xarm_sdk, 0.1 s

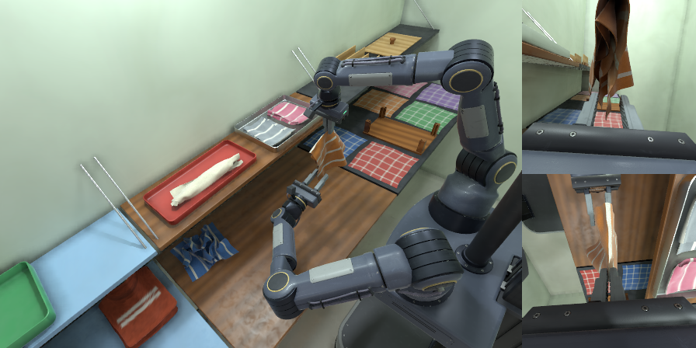R 488 -43 433, 7 -22 -97, 100 2 7, 3. L 485 -2 252, 1 -97 24, -100 -1 0, 34. Base. Camera 51 659 1013, 55 -48 -69, -72 -69 -10
right.set_servo_cartesian([488.1, -43.1, 433.1, 176.0, 12.8, 90.3])
right.set_gripper_position(26)
left.set_servo_cartesian([484.5, -2.3, 251.6, 1.1, -76.1, 89.3])
left.set_gripper_position(259)
base.move(0.0, 0.0, 0.0)

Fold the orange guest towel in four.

right.set_servo_cartesian([488.0, -42.9, 433.3, 176.0, 12.8, 90.4])
right.set_gripper_position(6)
left.set_servo_cartesian([484.7, -2.2, 252.1, 1.2, -76.2, 89.2])
left.set_gripper_position(205)
base.move(0.0, 0.2, 0.0)
